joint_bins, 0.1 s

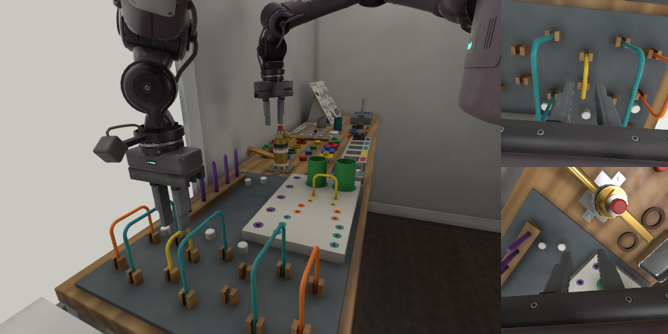R joints 119 36 -129 85 -71 24 -1, 555 -264 190, 0 0 -100, -70 -71 0, 32. L joints 107 36 -124 88 -67 14 51, 536 228 112, 0 0 -100, 100 1 0, 26. Torso joints 735. Base. Camera 249 496 327, 44 -83 -33, -89 -45 -5

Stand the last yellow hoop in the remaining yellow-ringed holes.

128 128 128 128 128 128 128 73 126 128 128 127 130 127 128 60 128 128 128 128
